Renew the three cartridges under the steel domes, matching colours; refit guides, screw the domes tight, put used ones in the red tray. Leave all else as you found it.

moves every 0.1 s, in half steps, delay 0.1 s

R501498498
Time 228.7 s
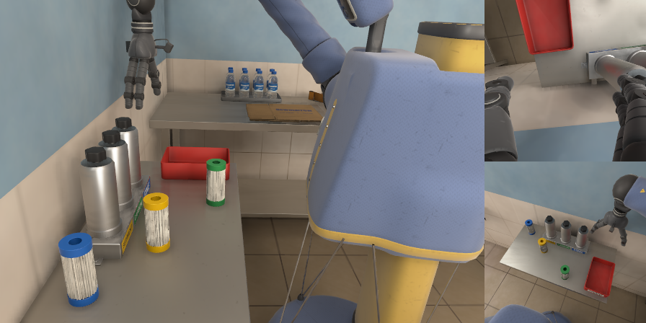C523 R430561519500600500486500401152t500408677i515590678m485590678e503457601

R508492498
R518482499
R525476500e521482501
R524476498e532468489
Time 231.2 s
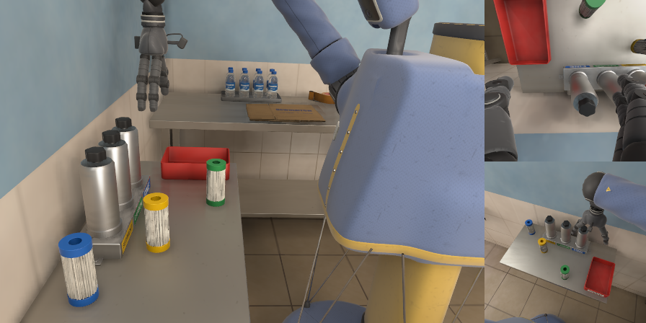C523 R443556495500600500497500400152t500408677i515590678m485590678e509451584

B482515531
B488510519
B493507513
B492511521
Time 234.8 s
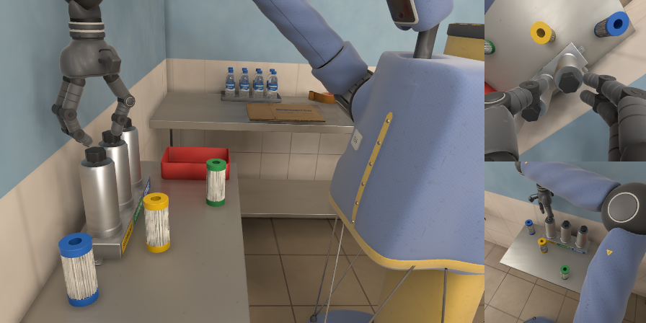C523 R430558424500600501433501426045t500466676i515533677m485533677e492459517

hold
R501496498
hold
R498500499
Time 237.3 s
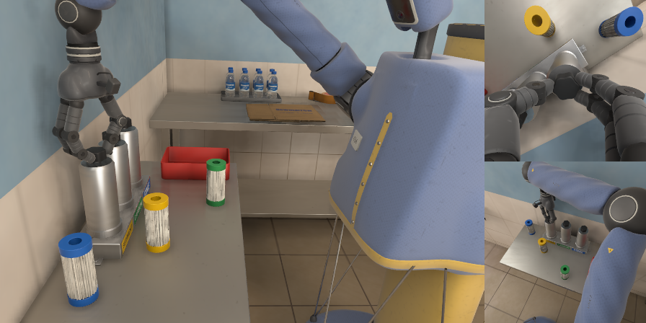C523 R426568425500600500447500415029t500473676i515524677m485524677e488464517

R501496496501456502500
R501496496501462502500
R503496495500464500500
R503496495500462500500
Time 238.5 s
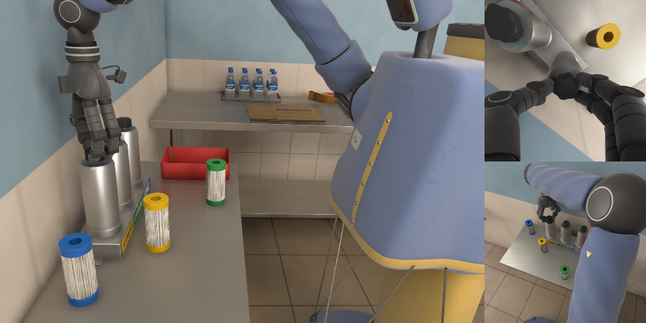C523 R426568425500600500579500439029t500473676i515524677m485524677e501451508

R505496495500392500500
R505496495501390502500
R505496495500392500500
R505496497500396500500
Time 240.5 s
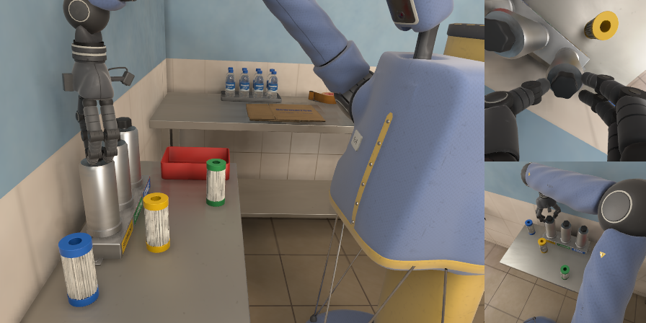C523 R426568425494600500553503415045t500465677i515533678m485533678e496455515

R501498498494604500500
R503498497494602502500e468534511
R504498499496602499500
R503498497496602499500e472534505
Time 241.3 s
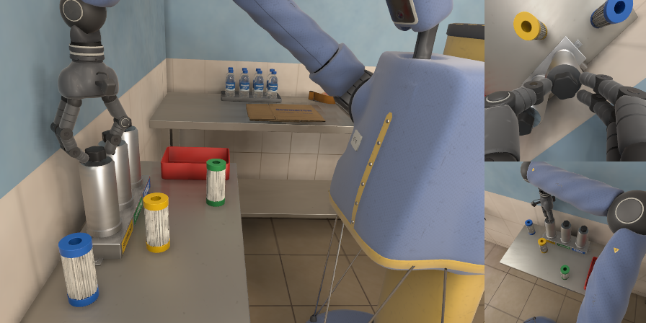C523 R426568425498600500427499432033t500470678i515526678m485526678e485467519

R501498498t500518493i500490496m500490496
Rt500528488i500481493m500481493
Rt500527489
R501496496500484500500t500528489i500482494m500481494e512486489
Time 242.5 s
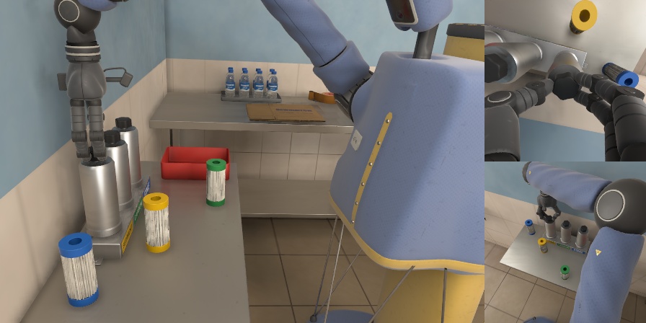C523 R426568425500600500533500406029t500472676i515524676m485524677e496455512

R503496495498388501500e536472472
R503496495500390500500
R503494495501390502500
R503496495501390502500
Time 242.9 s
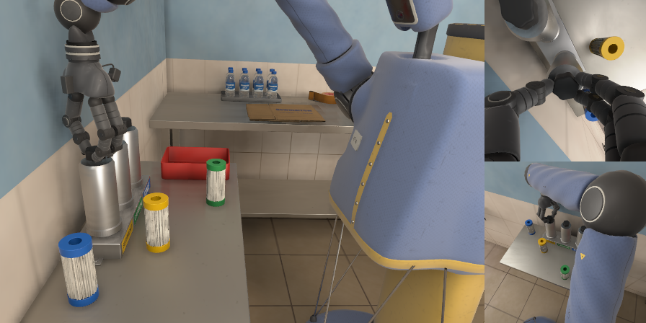C523 R426568425500600500592500460029t500472676i515524677m485524677e505448506

R503496495500388500500e536480462
R503496495500390500500
R503496497500394500500e521490476
R505496497500402500500t500523491i500485495m500484494e506498492
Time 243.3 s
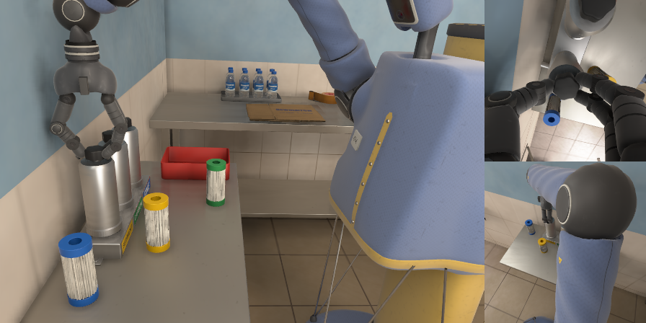C523 R426568425500600500592500539029t500473676i515525677m485524677e513444499

R505496497500436506500t500510497i500493498m500493498e501498504
R505496497499476511500t500499500i500501500m500501500
R505496497498526509500t500498500i500501500m500501500e480508528
R503496497497572505500t500497500i500503500m500503500
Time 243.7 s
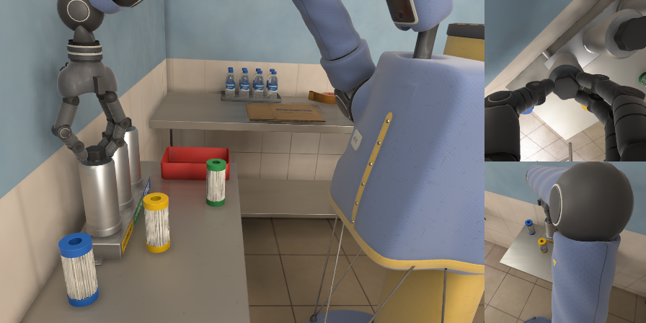C523 R426568425497600500564502577031t500472676i515526677m485525677e515442499

R500498500494596502500t500497500i500503500m500504500
R502500499494604502500t500495500i500505500m500506500
R504498499494608500500i500505501m500505501e458530528
R503496497496608499500
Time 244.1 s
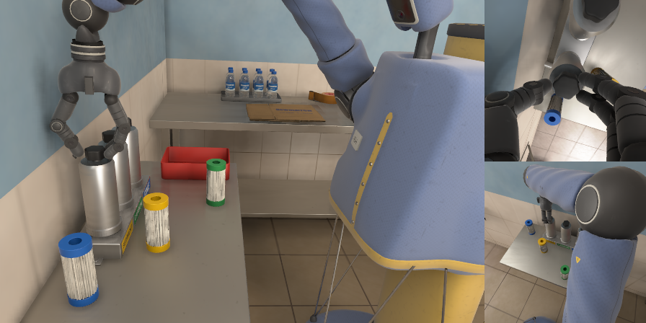C523 R426568425494600499597506523039t500468676i515530677m485530677e507447508

R503496497496602499500
R503498497496592501500m500501500e471524514
R502500499496586499500e479518507
R504498499496592499500
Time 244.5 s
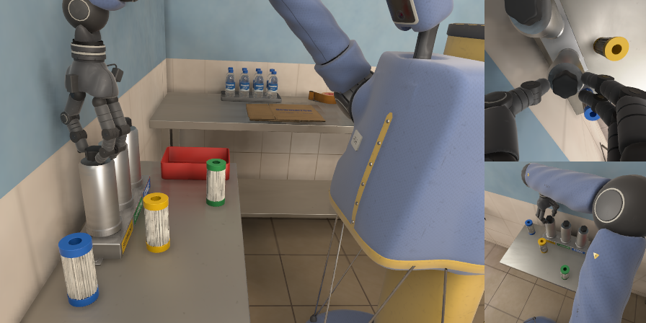C523 R426567425494600499586505449045t500465676i515533678m485533678e499452513

R502498499496602499500
R501498498496604499500e462536514
R501498498496604499500
R503498497496604501500e468534512
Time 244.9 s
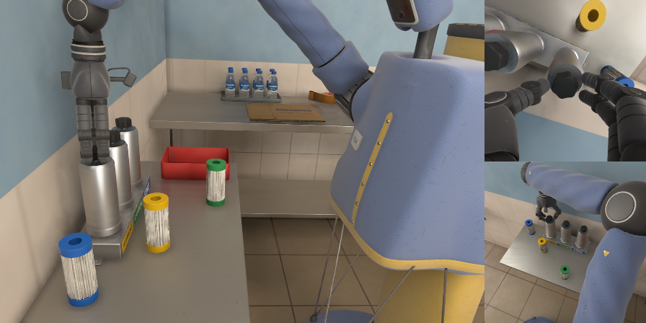C523 R426567425495600499528501404046t500465676i515533678m485533678e493458517

R504498499496602501500
R504496499494602500500e472534511
R502500499494602500500t500501500i500498500m500499500
R501498498497572497500t500509500i500490500m500490500e482522496
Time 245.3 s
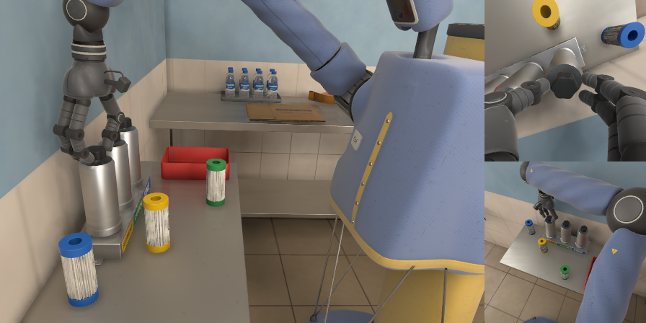C523 R426567425494600500452497412046t500465676i515533678m485533678e487465520

R501498496499530490500t500511500i500489500m500488500e494504479
R501496498502504491500t500504500i500499500m500498500
Rt500506497i500498498m500498498
Rt500517494i500490496m500491496
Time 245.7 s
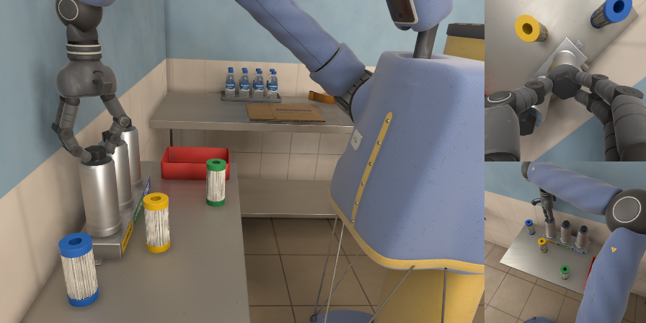C523 R426567425499600500427499432033t500470677i515526678m485525678e485466519

R501498498500500500500t500527489i500481493m500482493
hold
R501496496500498500500t500528489i500480494m500481494
R501496496500468500500e516482490
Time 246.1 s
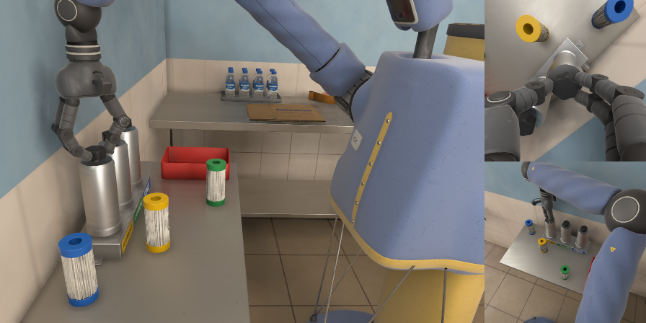C523 R426568425500600500426500432030t500472676i515524677m485524676e485466518

R501496496500426500500
R503496497500402500500e530468482
R501496496500394500500
R501496496500392500500e531470477
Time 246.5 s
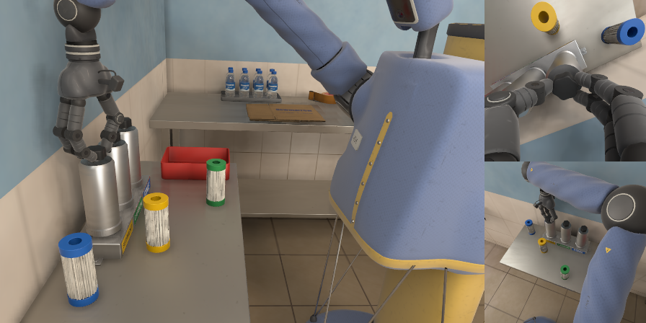C523 R426568425500600500463500407029t500471676i515523677m485523677e490461516

R503496497500390500500
R503496495501390502500e535470474
R501496496500390500500
R501496496500390500500e536472472
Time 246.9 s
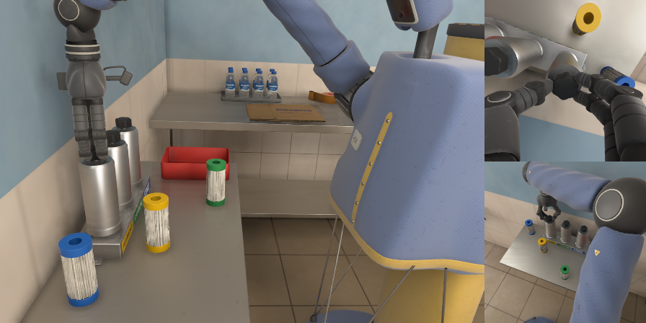C523 R426567425500600500542500409029t500471676i515523677m485523677e498454511

R501496496500390500500
R503496495501390502500
R503496495499390502500e536476470
R503496495498390501500
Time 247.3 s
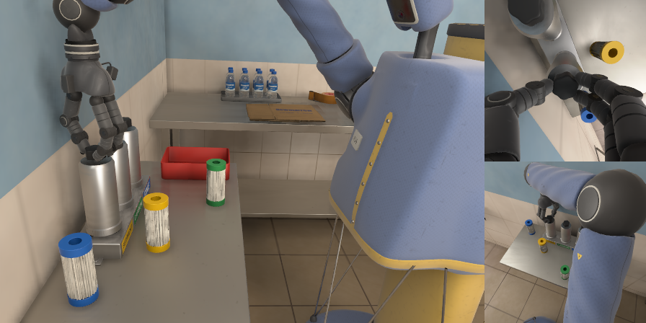C523 R426567425500600501595500468029t500472676i515524677m485523677e505448505

R503496495500388500500
R503496495501392502500
R503496495499398502500e516494481
R503496497499416502500t500518493i500487495m500488496e501500498
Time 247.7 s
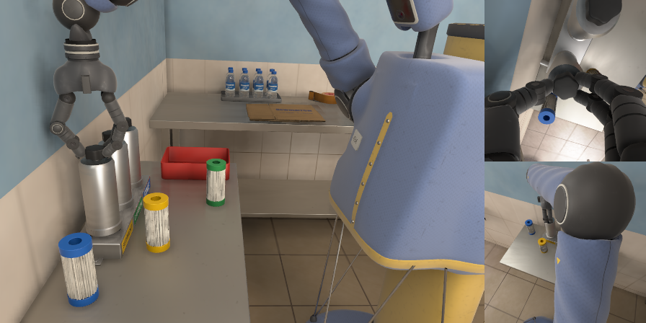C523 R426567425500600501584500555029t500472676i515524678m485524677e514443498

R503496497500452508500t500504499i500497499m500497499e500498508
R503498497499496511500t500499500i500501500m500501500e491502521
R503498497496546507500t500497500i500502500m500502500
R503498497495582503500t500497500i500503500m500503500
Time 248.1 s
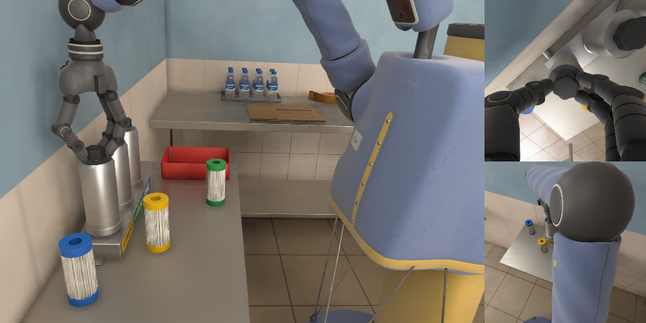C523 R426567425496600500566503575032t500471676i515526678m485526677e514442500

R503498497494600502500t500495500i500506500m500505500
R503498497496608499500i500507500m500506500
R502498499496610499500
R502498499496606501500i500502500
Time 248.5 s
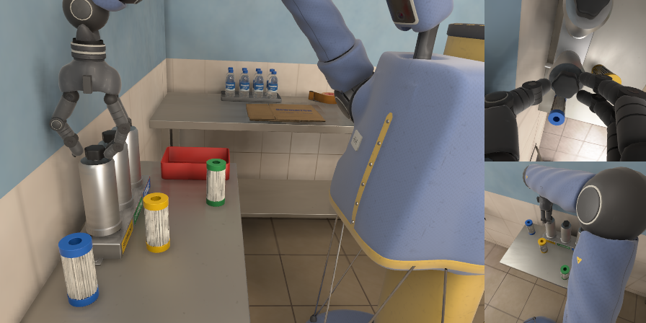C523 R426567425495600500600505504044t500466676i515532678m485531677e504449510

R504498499496596501500m500501500e464528520
R503498497496588499500m500501501e477518508
R503498497496588499500
R504498499496596499500e469528514
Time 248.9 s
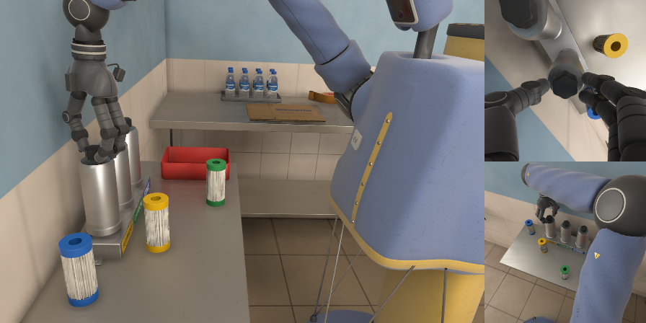C523 R426567425494600500582504443046t500465676i515534678m485533677e499452513

R502498499494604500500
R501498498494606500500e465536515
R501498498496604499500
R503498497496602499500
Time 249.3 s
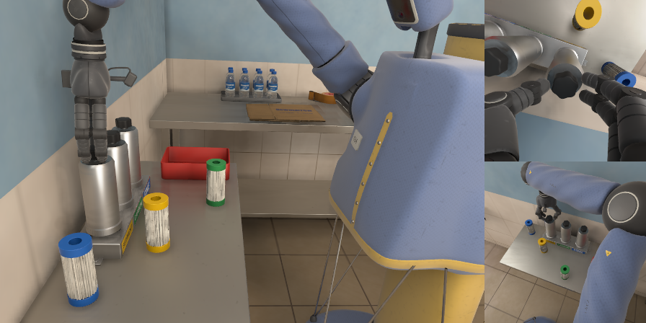C523 R426567425494600499521500402046t500465676i515534678m485534678e493458518

R504498499496602501500e470534510
R502498499496602499500
R501498498496594499500t500504500i500495500m500495500e476528502
R501500498498556494500t500511500i500489500m500488500
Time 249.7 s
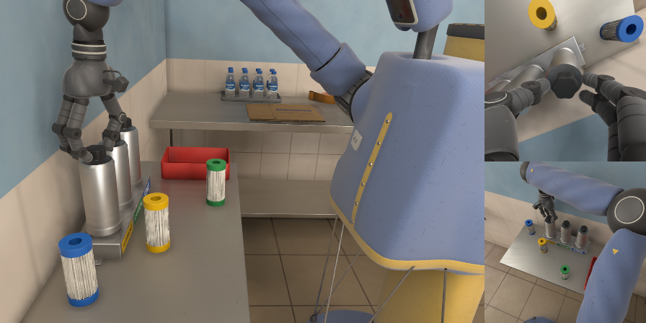C523 R426567425494600500446497416046t500465676i515534678m485534678e486465520

R503498497499518490500t500511500i500489500e499502480
Rt500502499i500499499m500498499
R501496498501498498500t500510496i500496498m500495497
Rt500521491i500487495m500486494
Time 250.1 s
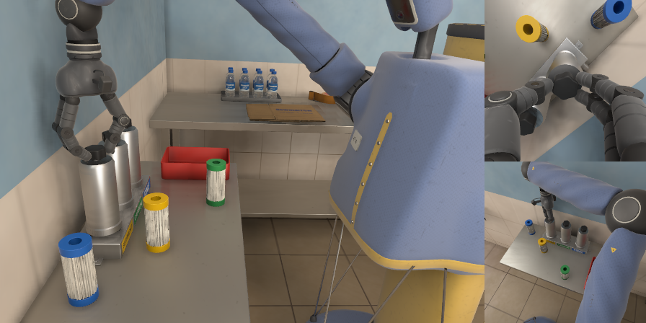C523 R426567425499600500426499432033t500470677i515526678m485526679e486466519

Rt500526489i500483494m500482493
R501496498498490501500m500484494e503494495
R501494496500452500500t500528489i500481494m500481494e519478487
R501494496501414502500
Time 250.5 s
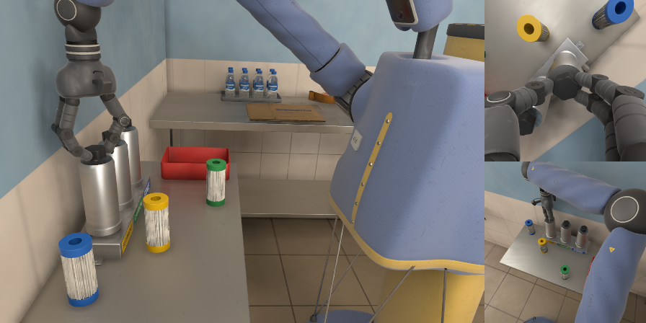C523 R426567425500600500428500430030t500472675i515524677m485524677e486465518

R501494496501396502500e530468480
R501494498500394500500i500482494
R501494496500392500500e533470477
R501494496500390500500
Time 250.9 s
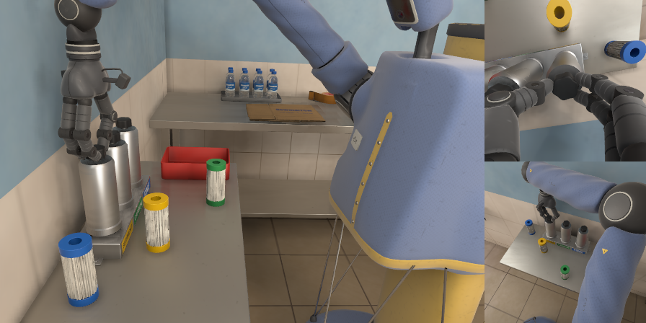C523 R426567425500600500490500401029t500472676i515524677m485524677e492458515

R503494495500388500500e536470472
R503494495500390500500
R503494495500390500500e536472472
R503494495501388502500
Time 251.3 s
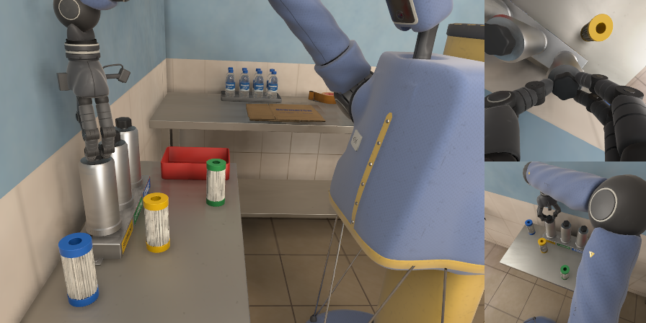C523 R426567425500600500565500424029t500472676i515524677m485524677e500452510

R503494495499388502500
R503496495498390501500e535478468
R503494495500390500500
R503496495501390502500
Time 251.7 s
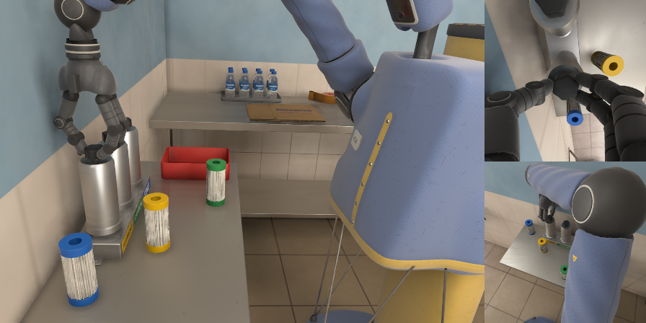C523 R426567425500600500600500496029t500472676i515524677m485524677e509446503

R503496495501394502500e522488474
R503496497500400500500t500526490m500482494e507496488
R503496497499426504500t500513496i500491497m500491497e501500502
R505496497499466511500t500499500i500500501m500499500
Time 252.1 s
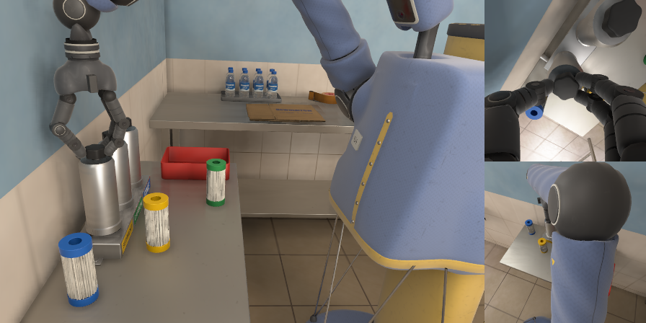C523 R426567425500600500569500572029t500472676i515524677m485524677e514442498

R505496497499516511500t500498500i500501500m500501500e484506527
R503496497497564505500t500497500i500502500m500502500
R502500499494592502500t500497500i500503499m500503500
R501498498494604502500t500495500i500506500m500507500
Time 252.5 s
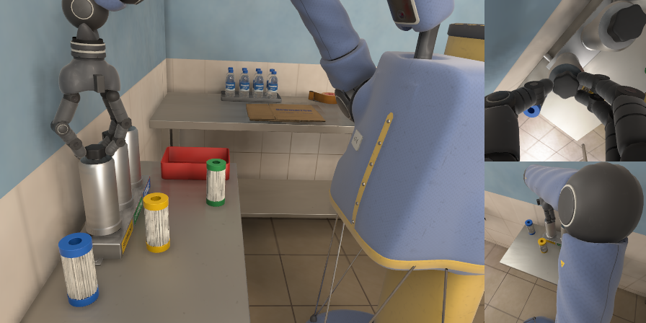C523 R426566425495600500579504561034t500470676i515527678m485526678e512443503

R503496497494608500500t500497500i500507500e460528527
R504498499494608500500i500504500
R504498499496604499500
R502498499496594499500
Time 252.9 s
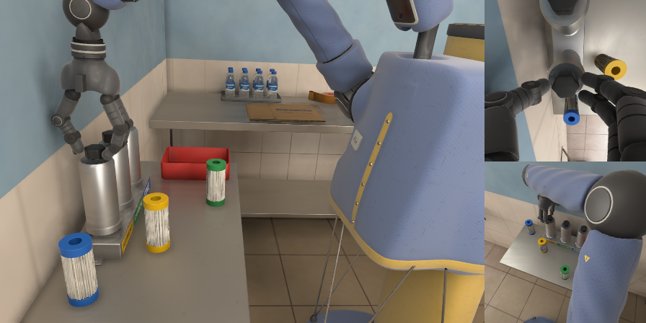C523 R426567425494600499597505476045t500466676i515533678m485533678e501451512

R501498498496586499500t500499500e477520506
R503498497496590499500
R505496497496600499500e469528508
R502498499496604499500
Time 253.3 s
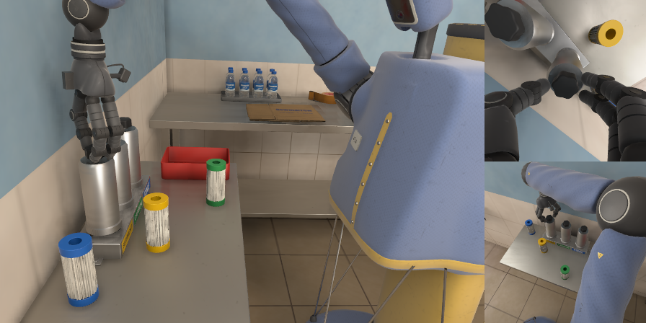C523 R426567425494600499566503425046t500465676i515533678m485533678e497454515

R500498500496604499500
R502500499496604499500e466536511
R503498497496602499500
R503496497496602501500e471532510
